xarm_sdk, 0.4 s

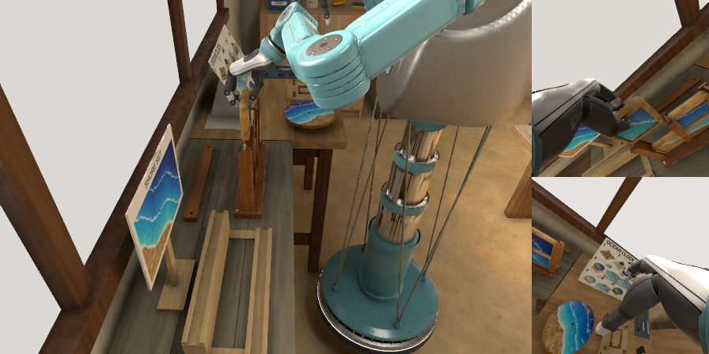R 390 -261 393, 0 0 -100, 100 0 0, 96, tips 15 -12 123, 21 106 124, 4 106 125. L 450 216 326, 7 3 -100, -96 -27 -8, 9, tips 15 -35 124, 22 -59 125, 4 -59 125. Base. Camera 146 1018 761, 23 -75 -62, -96 -29 0
right.set_servo_cartesian([389.9, -261.1, 392.8, -180.0, 0.0, 90.0])
right.set_gripper_position(850)
right.move_thumb(15.0, -11.9, 123.1)
right.move_index(21.2, 105.6, 124.3)
right.move_middle(4.0, 106.1, 125.3)
left.set_servo_cartesian([449.8, 216.1, 325.7, -175.5, 0.7, -74.4])
left.set_gripper_position(81)
left.move_thumb(15.3, -34.7, 123.7)
left.move_index(22.0, -58.6, 125.1)
left.move_middle(4.2, -59.1, 125.5)
base.move(0.0, 0.0, 0.0)

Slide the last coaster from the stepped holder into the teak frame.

right.set_servo_cartesian([389.8, -261.2, 392.8, -180.0, 0.0, 90.0])
left.set_servo_cartesian([449.9, 217.1, 297.5, -175.0, 0.7, -73.6])
left.set_gripper_position(0)
left.move_thumb(17.1, -51.9, 117.4)
left.move_index(20.5, -46.6, 120.5)
left.move_middle(4.5, -51.5, 122.2)
base.move(-0.1, -0.2, 0.0)
